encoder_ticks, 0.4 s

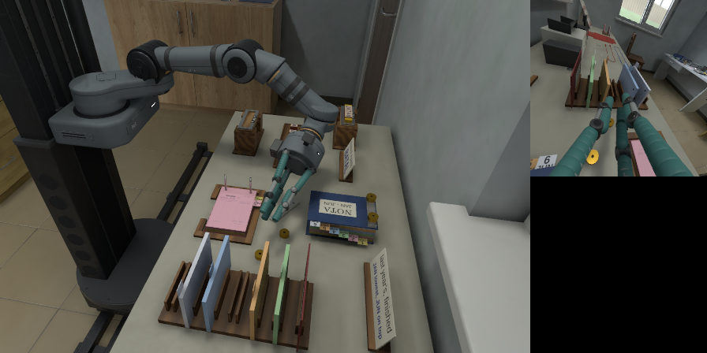R joints -31 43 73 53 -101 100 -146, 591 -284 122, -29 -89 -34, -55 -14 83, 21. Torso joints 658. Base. Camera 664 -827 655, -12 77 -62, 99 17 2
1697,2532,2884,2648,901,3189,382,21,658,0,0,2048

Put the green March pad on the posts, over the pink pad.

1644,2667,2844,2586,961,3017,633,21,660,0,0,2048
